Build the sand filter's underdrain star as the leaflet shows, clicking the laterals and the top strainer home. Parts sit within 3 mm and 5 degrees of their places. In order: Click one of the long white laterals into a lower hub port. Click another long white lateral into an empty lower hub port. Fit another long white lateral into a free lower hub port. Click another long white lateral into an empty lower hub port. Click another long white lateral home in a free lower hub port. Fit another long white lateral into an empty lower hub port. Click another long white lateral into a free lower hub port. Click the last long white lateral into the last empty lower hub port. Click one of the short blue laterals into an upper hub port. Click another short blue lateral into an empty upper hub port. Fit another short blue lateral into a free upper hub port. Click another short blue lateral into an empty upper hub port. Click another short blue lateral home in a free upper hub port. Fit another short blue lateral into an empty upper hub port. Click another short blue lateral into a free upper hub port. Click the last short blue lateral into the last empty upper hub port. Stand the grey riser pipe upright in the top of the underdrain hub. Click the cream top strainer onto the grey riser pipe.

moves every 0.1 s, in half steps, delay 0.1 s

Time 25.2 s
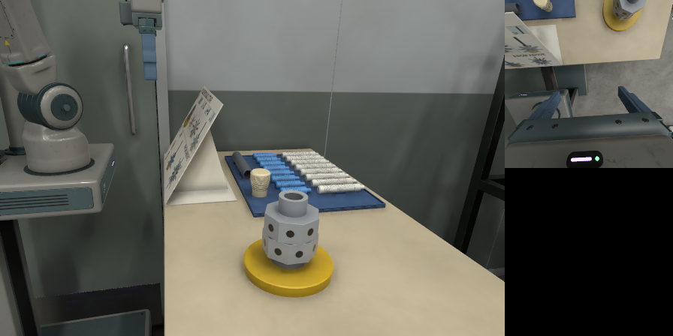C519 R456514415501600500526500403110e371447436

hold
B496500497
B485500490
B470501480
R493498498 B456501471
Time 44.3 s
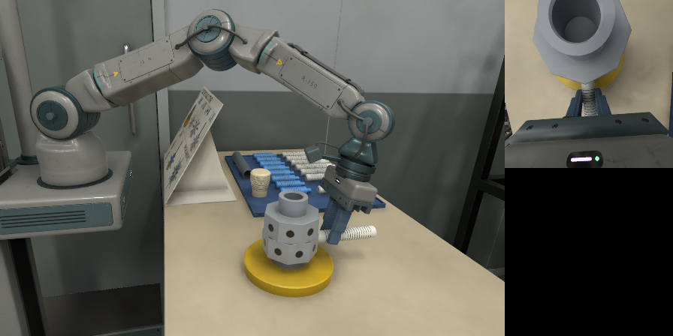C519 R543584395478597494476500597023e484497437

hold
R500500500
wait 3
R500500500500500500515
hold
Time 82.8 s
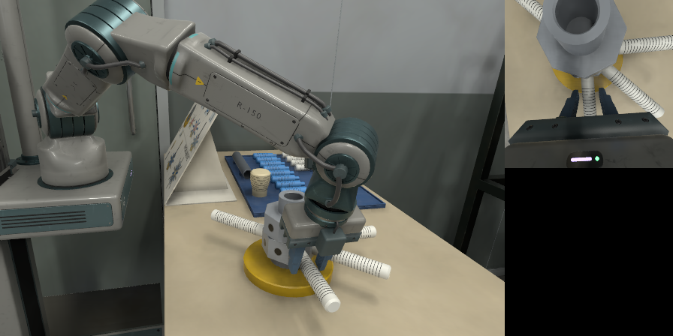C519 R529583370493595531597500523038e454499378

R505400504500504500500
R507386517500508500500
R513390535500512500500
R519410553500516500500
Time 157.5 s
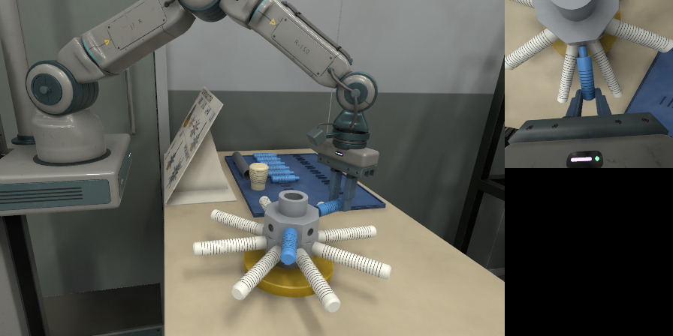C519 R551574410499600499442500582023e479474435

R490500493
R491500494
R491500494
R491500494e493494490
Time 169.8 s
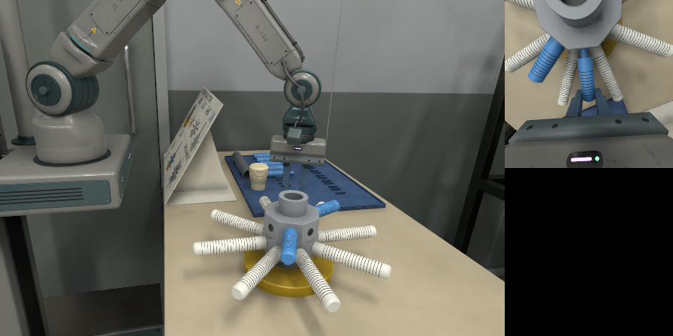C519 R529575421500600498401501515023e466457435

R499500488
R498500487
R496500488
R497500490
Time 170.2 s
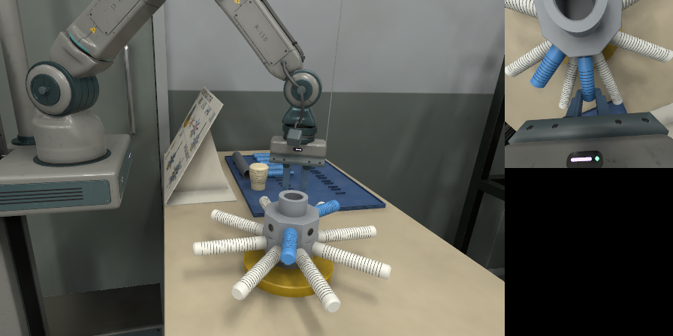C519 R529575419500600498401501516023e465457434

R497500485
R497500482
R496500478
R496500474
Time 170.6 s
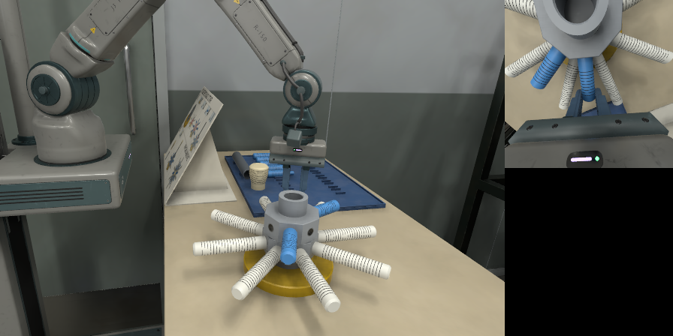C519 R529575419500600499401500515023e465457433

R495500469
R499500498 B500500500
hold
R499500498
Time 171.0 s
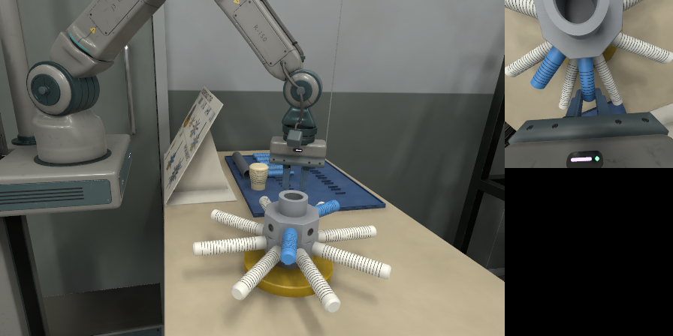C519 R529575419500600499401500515023e465457433

hold
hold
hold
R500500500
R501500504
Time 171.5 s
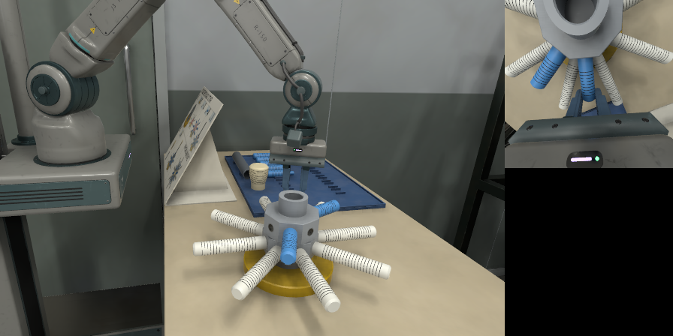C519 R529575419500600499401500515023e465457433

hold
hold
R501500504497502500515
hold
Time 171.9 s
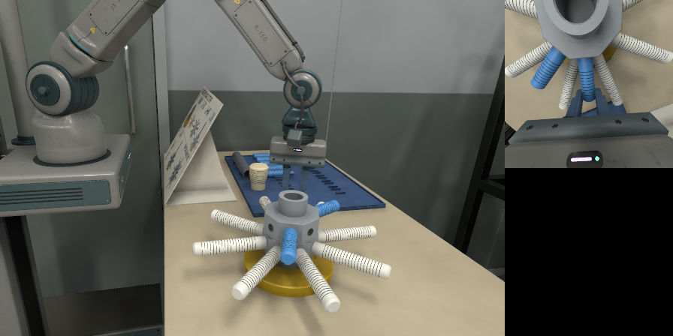C519 R529575419500600499401500515023e465457434

hold
R499500498500500500500
R499488498
R500468500
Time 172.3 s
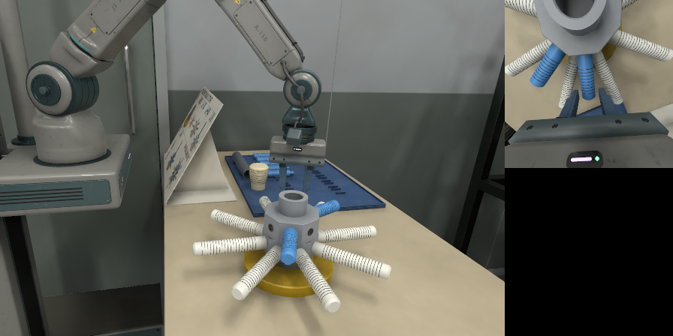C519 R529575419500600498401501516038e466457435

R501460502500496500500
R500470503500490500500
R500478510498480501500
R498480524498466501500
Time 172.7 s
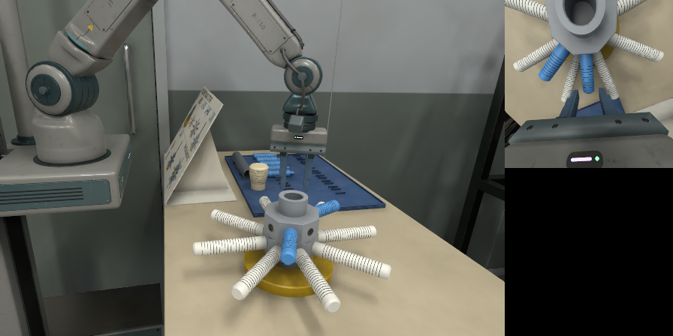C519 R529568420501600498401501512038e462454435

R497482544498456501500
R497484564497450500500
R499488580497448500500
R497494591497448500500
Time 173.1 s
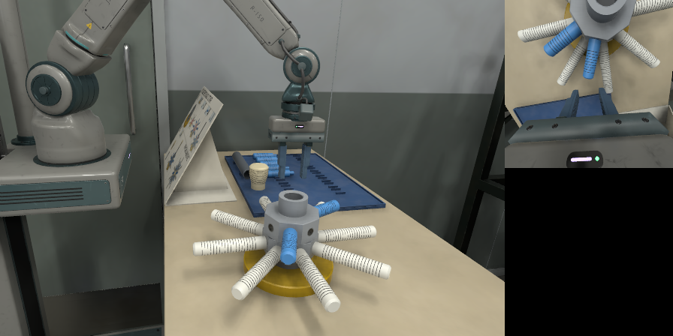C519 R528564428501600496402500482038e459451438

R498498596497448500500
R498500598497448500500
R496502602497448500500
R496506602497448500500e501502529
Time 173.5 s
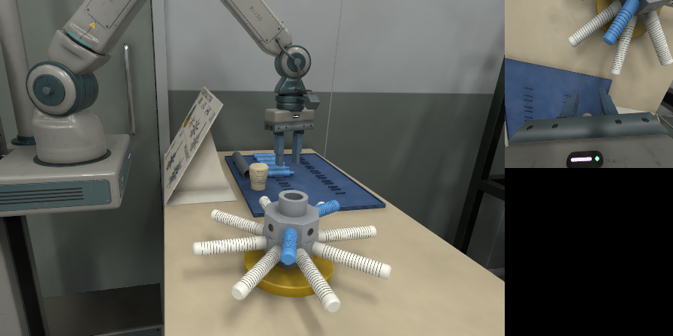C519 R527563446503600494413500450038e458449445

R496510602499448498500e504504526
R496512602499450498500e508508531
R494514604499450498500
R494518604499448498500
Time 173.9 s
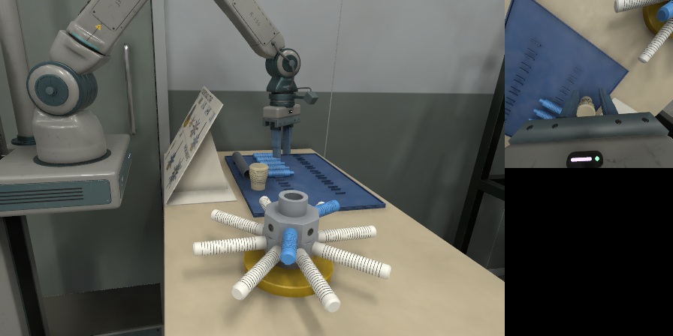C519 R526565470507600494442499418038e459450452

R494524596499448496500
R492530590499448496500
R491532583500448497500
R493536575500450497500
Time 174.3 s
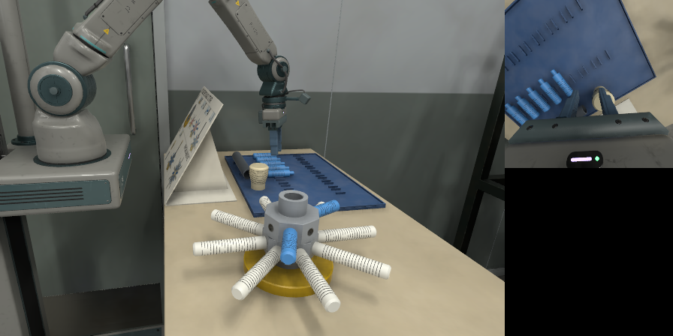C519 R524569489510599496472499404038e461454460

R492538560500454497500
R493534542502460499500
R496530525502468499500
R500526510502480499500
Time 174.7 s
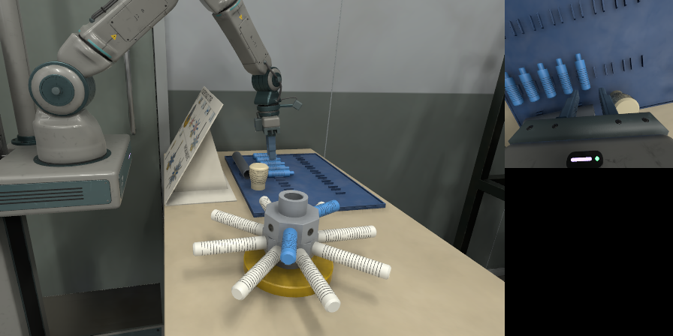C519 R522578505513599500512499401038e465459464

R500524503502488499500
R500522500
R499518498
hold
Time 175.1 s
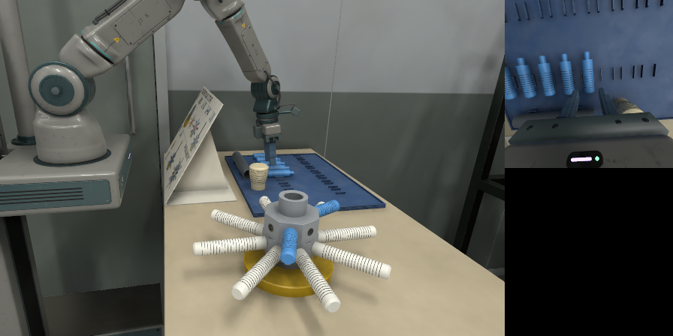C519 R522583506513599502522499403038e468462465

R500504500
hold
hold
hold
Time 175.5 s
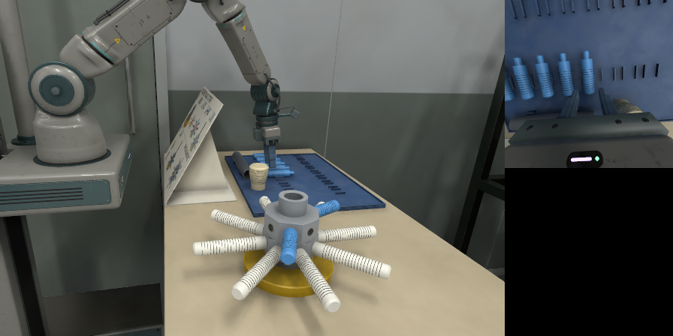C519 R522585506513599503522499402038e469463465

R496514498
R495530496
R496538498500502500500
R500536500e515522507
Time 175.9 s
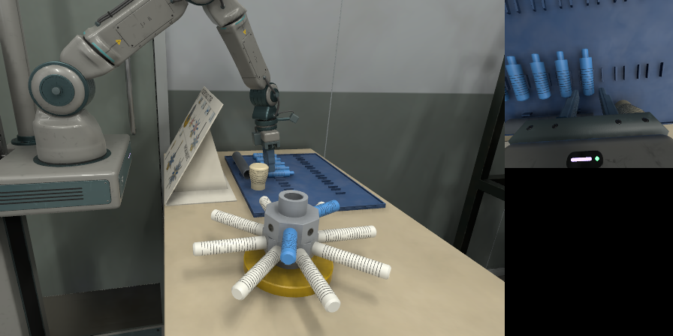C519 R521589506513599503522500402038e470464466

R500528500e512518503
R500518500500500500463
R499508498
hold
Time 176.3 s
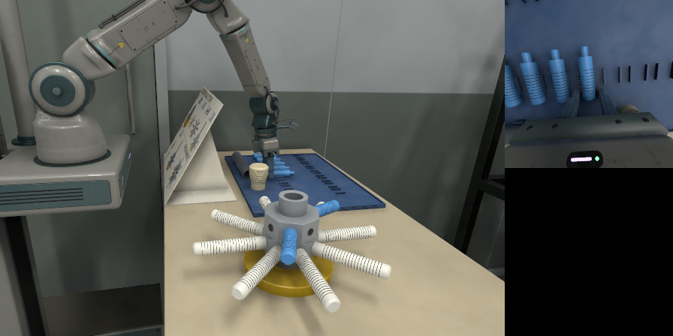C519 R521594506513599502521499402023e472468468

hold
R502496499
R502474499500498500500
R501446494
R502420479500494500500
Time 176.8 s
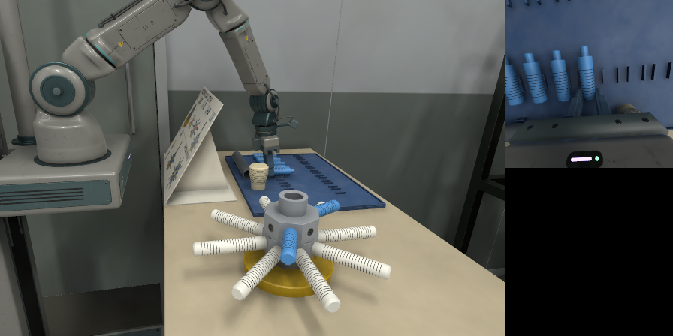C519 R521591506514599502522499402023e471467467

R504404458500490500500
R506402434500488500500
R503406419501488502500
R497416408501488502500
